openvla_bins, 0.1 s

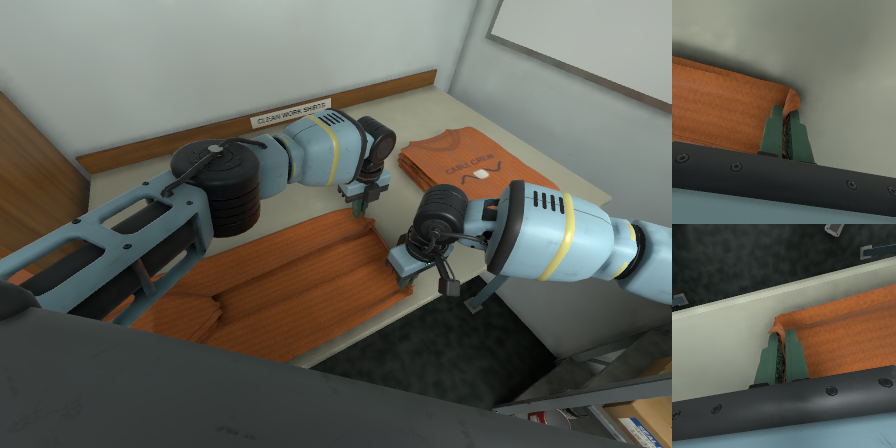R 146 120 562, -6 65 76, -89 31 -34, 6. L 58 -31 681, -6 64 76, 89 -31 33, 5. Base. Head 12 52. Camera 1350, 0 -62 -78

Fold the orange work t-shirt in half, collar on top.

128 128 128 128 128 128 16 128 128 128 128 128 128 15 128 128 128 128 128
